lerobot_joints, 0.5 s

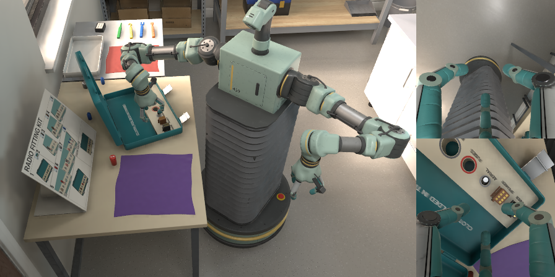R joints 56 67 -46 129 -145 152 102, 314 -343 95, -21 -1 -98, 26 96 -6, 58, tips 0 -37 146, 32 19 146, -32 19 146. L joints 110 77 -94 124 -121 125 -2, 354 385 174, 0 0 -100, 100 -10 0, 64, tips 0 40 147, 34 -20 147, -34 -20 147. Torso joints 295. Base. Camera 1180 569 1259, -56 -39 -73, -59 81 2
{"right_j1.pos": 55.8, "right_j2.pos": 66.9, "right_j3.pos": -45.7, "right_j4.pos": 128.5, "right_j5.pos": -145.4, "right_j6.pos": 151.6, "right_j7.pos": 102.2, "right_grip.pos": 41, "right_thumb_x.pos": 0.0, "right_thumb_y.pos": -37.1, "right_thumb_z.pos": 146.2, "right_index_x.pos": 32.4, "right_index_y.pos": 18.7, "right_index_z.pos": 146.3, "right_middle_x.pos": -32.3, "right_middle_y.pos": 18.6, "right_middle_z.pos": 146.3, "left_j1.pos": 110.1, "left_j2.pos": 77.2, "left_j3.pos": -94.2, "left_j4.pos": 123.5, "left_j5.pos": -121.4, "left_j6.pos": 124.7, "left_j7.pos": -1.9, "left_grip.pos": 45, "left_thumb_x.pos": 0.0, "left_thumb_y.pos": 39.9, "left_thumb_z.pos": 146.6, "left_index_x.pos": 34.5, "left_index_y.pos": -20.1, "left_index_z.pos": 146.9, "left_middle_x.pos": -34.5, "left_middle_y.pos": -20.1, "left_middle_z.pos": 146.9, "t1.pos": 294.9, "forward.pos": 0.0, "left.pos": 0.0, "turn_left.pos": 0.0}

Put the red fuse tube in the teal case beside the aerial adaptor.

{"right_j1.pos": 88.7, "right_j2.pos": 45.5, "right_j3.pos": -83.2, "right_j4.pos": 100.8, "right_j5.pos": -144.6, "right_j6.pos": 141.2, "right_j7.pos": 108.6, "right_grip.pos": 41, "right_thumb_x.pos": 0.0, "right_thumb_y.pos": -36.4, "right_thumb_z.pos": 146.1, "right_index_x.pos": 32.6, "right_index_y.pos": 18.2, "right_index_z.pos": 146.2, "right_middle_x.pos": -31.9, "right_middle_y.pos": 18.2, "right_middle_z.pos": 146.2, "left_j1.pos": 110.1, "left_j2.pos": 77.4, "left_j3.pos": -94.3, "left_j4.pos": 123.8, "left_j5.pos": -121.3, "left_j6.pos": 124.4, "left_j7.pos": -1.8, "left_grip.pos": 45, "left_thumb_x.pos": 0.0, "left_thumb_y.pos": 39.8, "left_thumb_z.pos": 146.6, "left_index_x.pos": 34.8, "left_index_y.pos": -20.4, "left_index_z.pos": 147.0, "left_middle_x.pos": -34.7, "left_middle_y.pos": -20.4, "left_middle_z.pos": 147.0, "t1.pos": 296.0, "forward.pos": 0.2, "left.pos": 0.1, "turn_left.pos": 0.0}
